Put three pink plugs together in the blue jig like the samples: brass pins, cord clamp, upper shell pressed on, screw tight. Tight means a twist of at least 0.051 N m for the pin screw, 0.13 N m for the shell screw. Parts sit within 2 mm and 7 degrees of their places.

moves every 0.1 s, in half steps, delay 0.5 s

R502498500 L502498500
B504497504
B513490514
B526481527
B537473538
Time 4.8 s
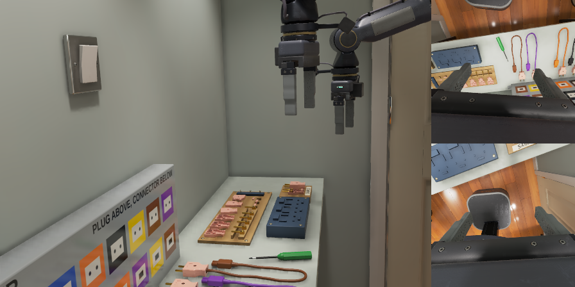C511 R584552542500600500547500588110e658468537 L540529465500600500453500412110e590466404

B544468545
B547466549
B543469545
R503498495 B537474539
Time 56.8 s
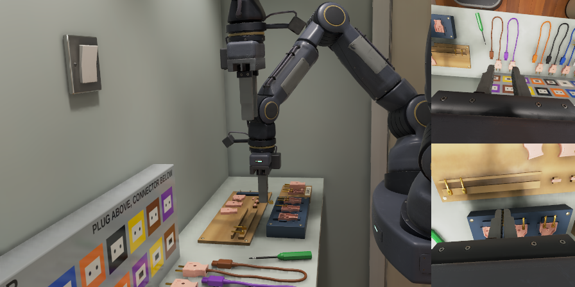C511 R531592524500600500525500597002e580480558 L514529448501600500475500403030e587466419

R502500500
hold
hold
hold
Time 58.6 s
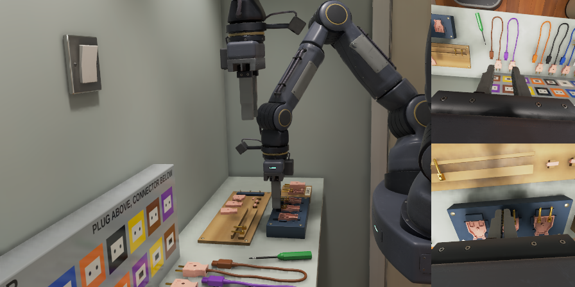C511 R535597526500600500525500597002e578481557 L514529448501600500475500403030e587466419

hold
hold
R502498502
hold
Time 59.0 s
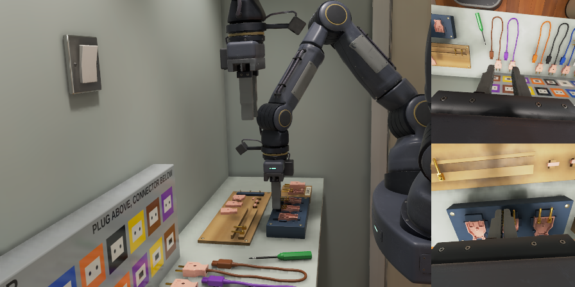C511 R535597526500600499524501597002e579481558 L514529448501600500475500403030e587466419

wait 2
R500484498
R495470497
R483472487
R466482475500500500503
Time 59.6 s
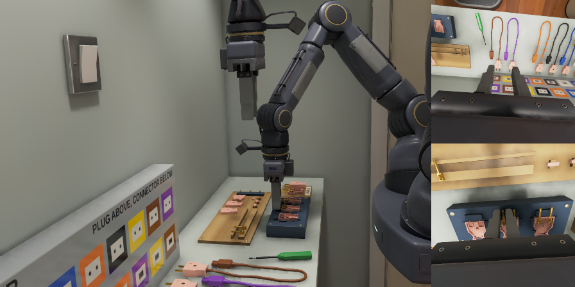C511 R536598526500600500524500597009e578481558 L514529448501600500475500403030e587466419

R444492459
R429498450
R422500446
R425500447500502500500
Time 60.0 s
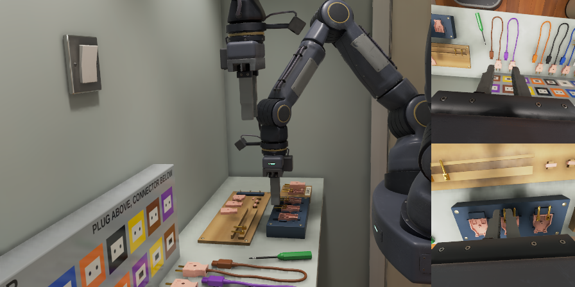C511 R534593525500600500524500597009e580480558 L514529448501600500475500403030e587466419

R435510455
R452522468
R474530483
R492530493
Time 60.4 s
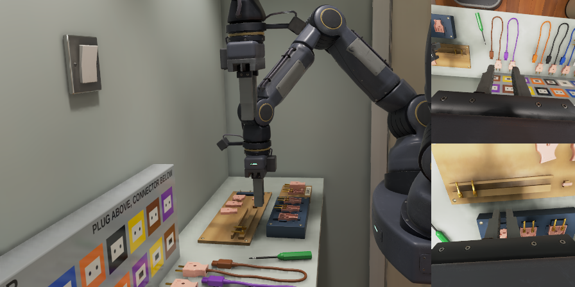C511 R520593515501600500524500597012e571486551 L514529448501600500475500403030e587466419

R500518500
R502506502
hold
hold
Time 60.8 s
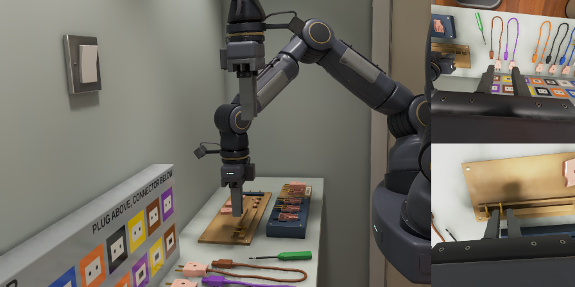C511 R509597508501600500525500597012e563495544 L514529448501600500475500403030e587466419

hold
R502506502
R502512502500500502500
R502514502
R502510500
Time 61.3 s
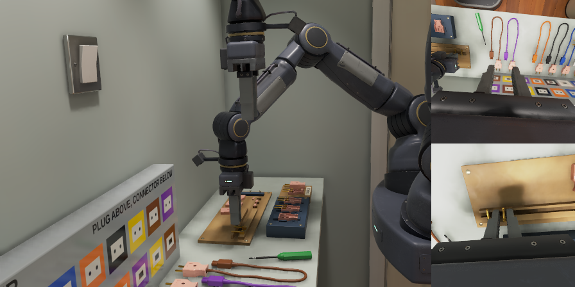C511 R508599508501600500525500597012e562496544 L514529448501600500475500403030e587466419

R502506502
R500502502
hold
R502498502500500500488
hold
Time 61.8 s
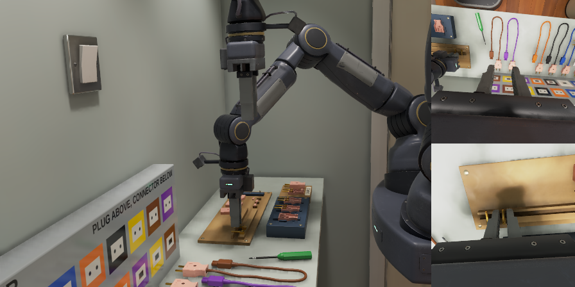C511 R508602508500600500525500597012e561497543 L514529448501600500475500403030e587466419

hold
hold
hold
hold
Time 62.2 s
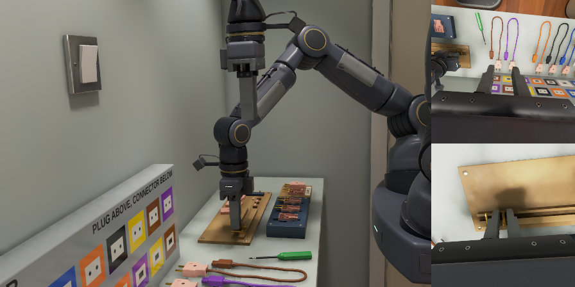C511 R508602508500600500525500597012e561497543 L514529448501600500475500403030e587466419

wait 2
R502480500
R506460501
R524450507e525468521
R544454515
R570470521
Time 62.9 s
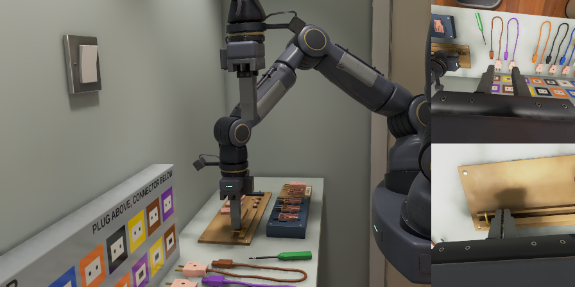C511 R508602508500600500525500597002e561497543 L514529448501600500475500403030e587466419

R588486526
R590496525
R577500522
R551510515
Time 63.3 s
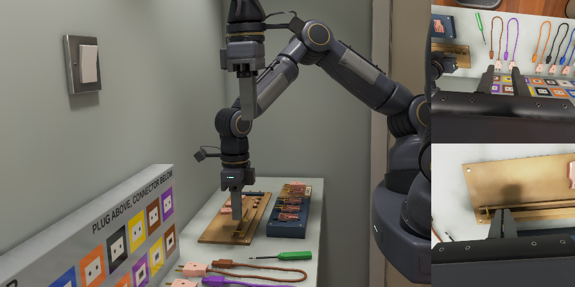C511 R511595509500600500525500597002e566490547 L514529448501600500475500403030e587466419

R526518508
R509516504
R502508502
hold
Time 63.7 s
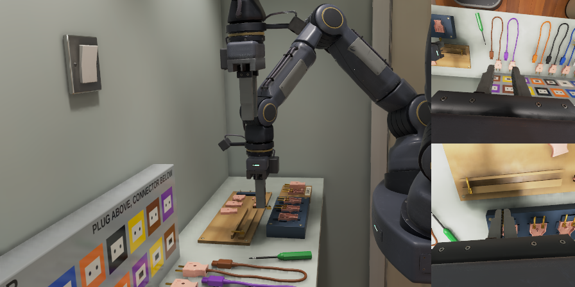C511 R528592513499600500525500597002e576482551 L514529448501600500475500403030e587466419

hold
R502498500
hold
hold
